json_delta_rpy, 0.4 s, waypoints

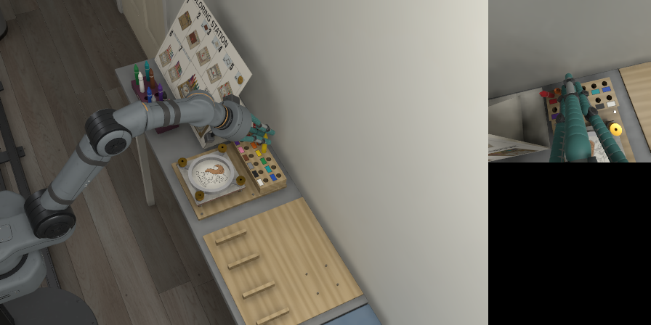R 844 36 961, 69 1 -72, 38 -86 35, 18. Base. Camera 299 -895 2295, 27 53 -81, 91 -41 4

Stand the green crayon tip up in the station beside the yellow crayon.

{"arm": {"position": {"x": -6.6, "y": -0.7, "z": 7.0}, "grip": 0.25}}
